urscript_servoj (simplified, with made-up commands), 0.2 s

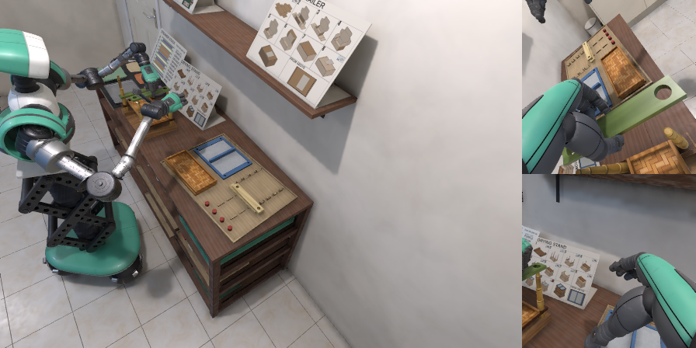R joints 64 51 -45 110 -100 47 -150, 530 -53 393, 11 63 -77, 84 36 41, 96, tips 15 -12 123, 21 106 124, 4 106 125, -13 107 122, -28 104 102. L joints 51 41 -18 99 85 -101 -35, 477 209 304, -1 0 -100, -29 96 0, 19, tips 16 -23 124, 15 -69 125, 7 -45 63, -10 -43 55, -22 -42 51. Torso joints 299. Base. Camera 345 -1225 1191, 37 59 -72, 90 -41 12
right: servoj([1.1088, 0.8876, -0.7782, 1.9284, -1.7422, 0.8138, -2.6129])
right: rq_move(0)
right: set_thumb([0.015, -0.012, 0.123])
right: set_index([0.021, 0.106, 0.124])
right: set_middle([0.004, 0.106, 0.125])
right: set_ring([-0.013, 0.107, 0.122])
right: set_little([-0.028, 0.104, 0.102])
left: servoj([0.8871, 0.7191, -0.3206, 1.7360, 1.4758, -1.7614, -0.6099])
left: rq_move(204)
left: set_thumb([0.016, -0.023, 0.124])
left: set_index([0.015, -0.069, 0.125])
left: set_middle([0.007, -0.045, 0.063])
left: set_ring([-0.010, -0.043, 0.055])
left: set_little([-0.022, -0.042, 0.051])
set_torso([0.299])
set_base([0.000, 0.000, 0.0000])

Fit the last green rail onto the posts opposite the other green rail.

right: servoj([1.1068, 0.8899, -0.7765, 1.9270, -1.7370, 0.8127, -2.6172])
left: servoj([0.8898, 0.7168, -0.3235, 1.7358, 1.4739, -1.7618, -0.6075])
left: rq_move(245)
left: set_thumb([0.016, -0.036, 0.121])
left: set_index([0.017, -0.056, 0.122])
set_base([-0.004, 0.027, -0.0073])
